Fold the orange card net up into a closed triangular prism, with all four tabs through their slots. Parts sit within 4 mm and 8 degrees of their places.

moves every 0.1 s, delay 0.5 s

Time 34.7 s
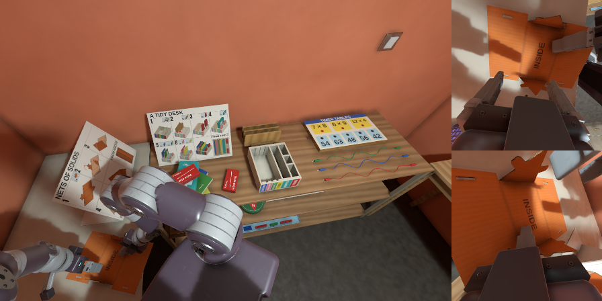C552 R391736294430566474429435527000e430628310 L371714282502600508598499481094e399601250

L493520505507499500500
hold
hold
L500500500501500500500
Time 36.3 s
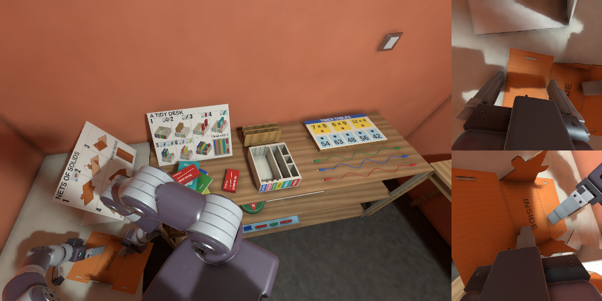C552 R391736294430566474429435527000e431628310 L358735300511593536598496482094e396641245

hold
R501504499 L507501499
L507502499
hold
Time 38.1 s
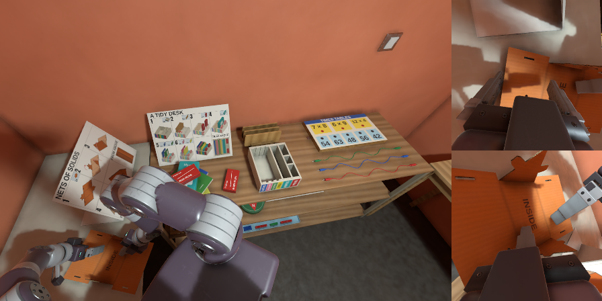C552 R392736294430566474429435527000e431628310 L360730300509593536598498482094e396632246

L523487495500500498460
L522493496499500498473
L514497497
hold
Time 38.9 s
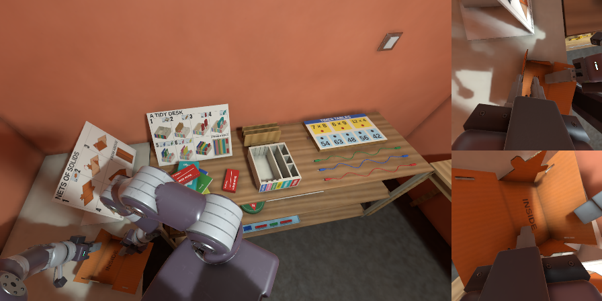C552 R391736294429566474429435527000e430628310 L373715297510593536598496482021e399608248

L506500499
L506500499
L506500499
L506501499
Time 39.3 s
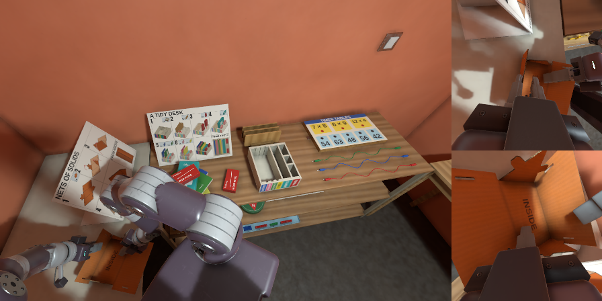C552 R391736294430566474429435527000e431628310 L374715297511593536598495482021e400607248

L506501498
L506501498
L506501499
L506501499
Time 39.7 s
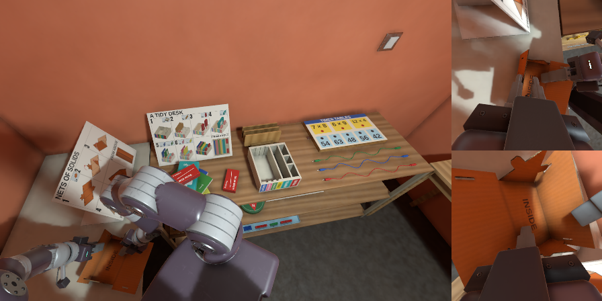C552 R391736294430566474429435527000e431628310 L376715297511593536598495482021e400607248

L506501498
L506501498
L506502499
L506502499
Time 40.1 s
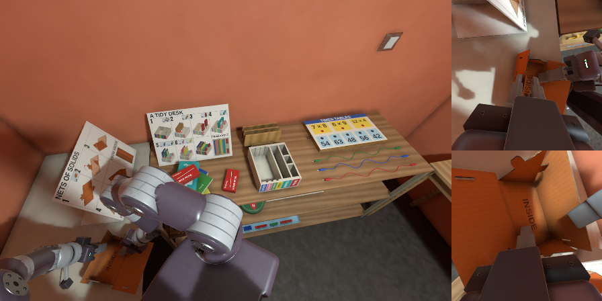C552 R391736294430566474429435527000e431628310 L379716296511593536598495482021e401606248

L505502499
L505502499
L505502499
L505502499
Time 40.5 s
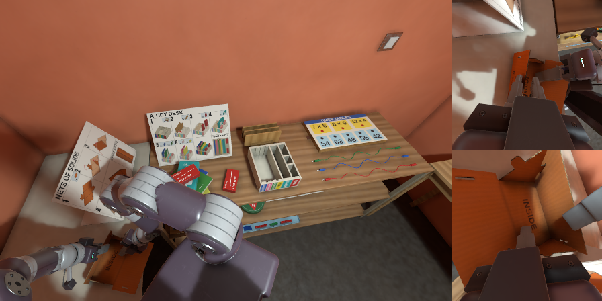C552 R391736294430566474429435527000e431628310 L381716296511593536598495482021e403606248

L506503498
L506502499
hold
R500499500500500500500 L500500500500500499500
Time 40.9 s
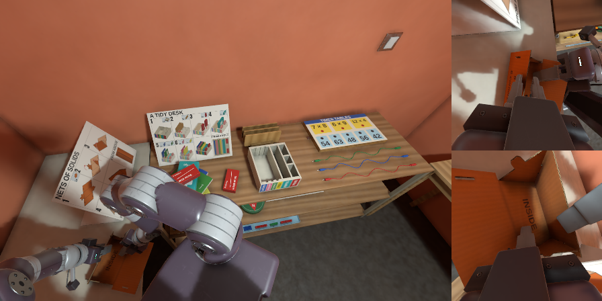C552 R391736294430566474429435527000e430628310 L383717295511593535598495482021e404606248

hold
R500500500
hold
hold
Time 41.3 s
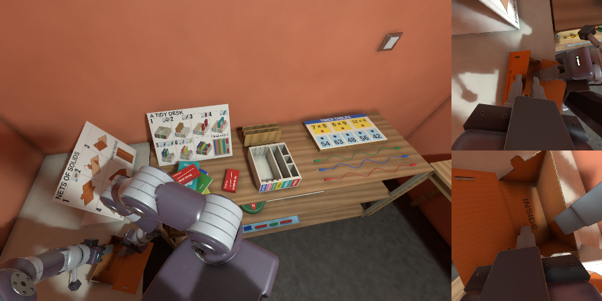C552 R391736294430566474429435527000e431628310 L384718295510593536598496482022e405606248

hold
R512496499503501496500 L499490501
R525491499506501493500 L496481504501500501500
R537489498507502492500 L490479510
R547492498508502491500 L484485515500501501511
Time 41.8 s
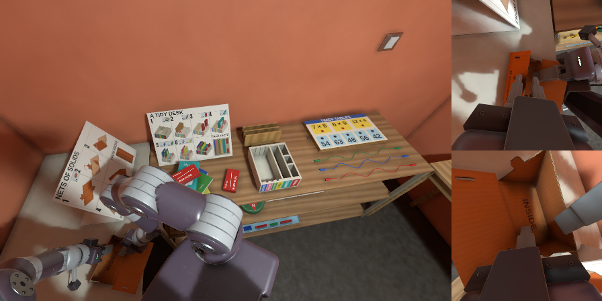C552 R391735294429566474429435527000e431628310 L384718295511593536598496482021e405606248

R551497500508502490500 L481499518500501502500
R550503501508502490500 L483513517
R541512500508502490500 L489521513501500502500
R528520499508502492500 L495523506
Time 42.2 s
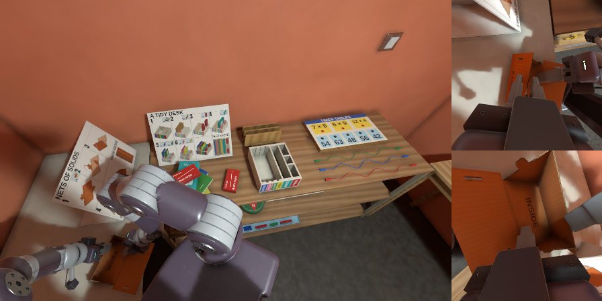C552 R397734293433571478426438525000e431623309 L383714296510593536598496482021e405603248

R515523499 L499518502
R502521500502500501500 L500511500
R493516501500500505500 L501507500
R489512502500500506500 L501505500
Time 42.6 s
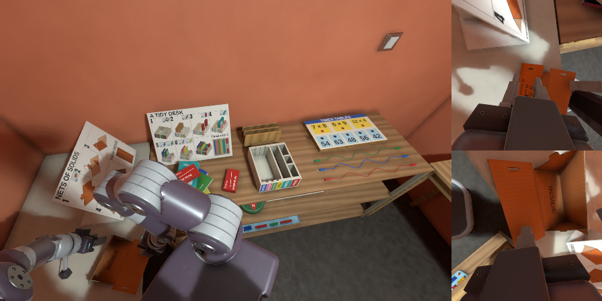C552 R418732294443581488418446521000e433618307 L376713304509593536598498481032e402607251

R492506501
R497501500500500501500
hold
hold
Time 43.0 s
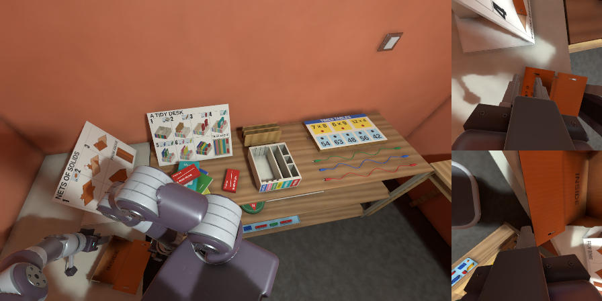C552 R424741294448585495416449518000e434626303 L374721306508593537598499481032e402616252

hold
hold
R501499499 L501500498
hold
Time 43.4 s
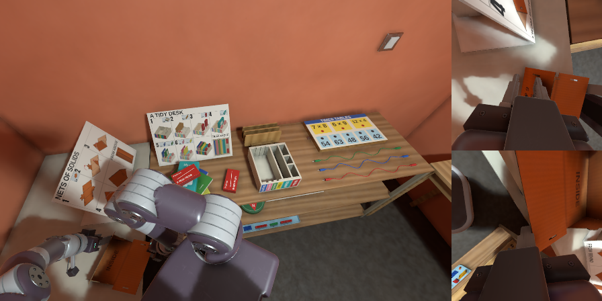C552 R421745294443582495419445518000e435631303 L374723306508593537598499481032e402617252

hold
L501499499
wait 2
R500492499
R500484499
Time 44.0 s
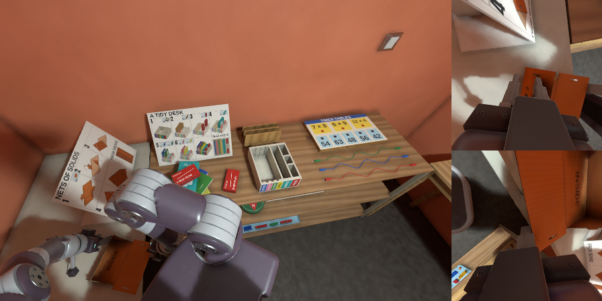C552 R421745294443582495419445518000e435631304 L374723305508593537598500481032e402617252

R498479500500500502500
R496477500500500503500
R491474501499500505500
R486472502499500507500
R481472503499500508500
R477474504499500508500
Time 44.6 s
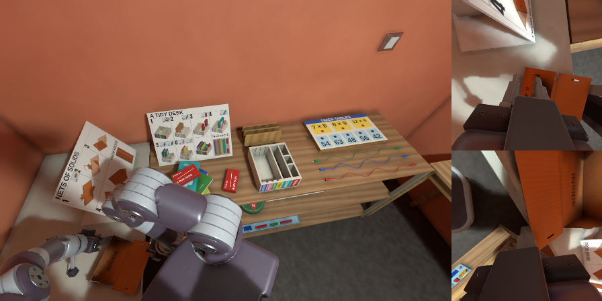C552 R421741294443582495419445518000e434628303 L374723305508593537598500481031e402617252

R472477505500500509500
R471482505500500509500
R471488504499500509500
R475493504499501508500
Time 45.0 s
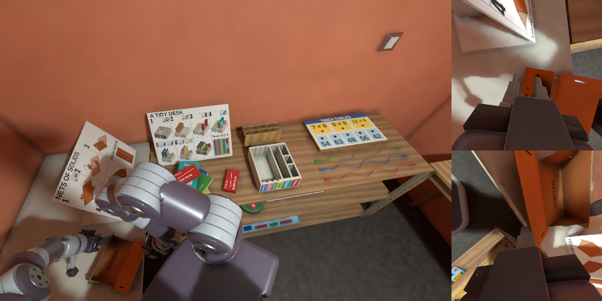C552 R417730295438578494422440519000e434619305 L374722305507593537598500481031e402617252

R486496502
R496498500500500502500
hold
hold
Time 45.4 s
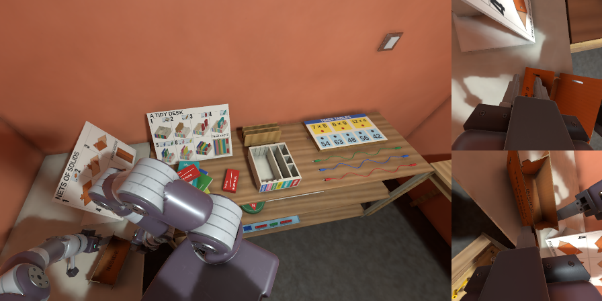C552 R406721297429570494430431519000e433613306 L374723305508593537598500481031e402617252

R499499500
R497499500500500501500
R495499500500500502500
R495500500500500502500
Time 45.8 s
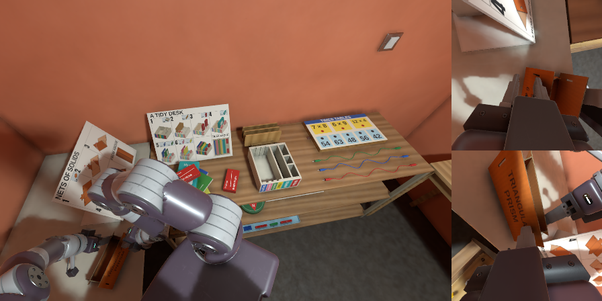C552 R399719298424565493436426520000e432613306 L374722305508593537598499481031e402617252

R495500500
R495500501500500501500
R495500501
R495500501500500501500
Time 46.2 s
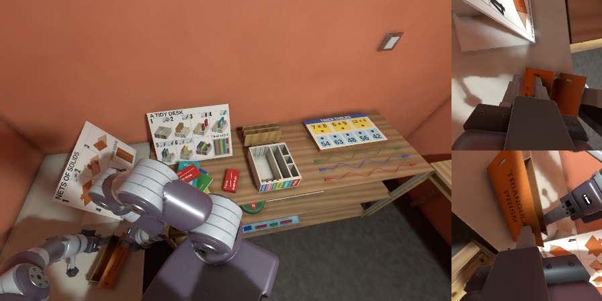C552 R398719298423564493436426520000e432614306 L374722305508593537598499481031e402617252

R494500500
R494500500
R495501500
R496501500
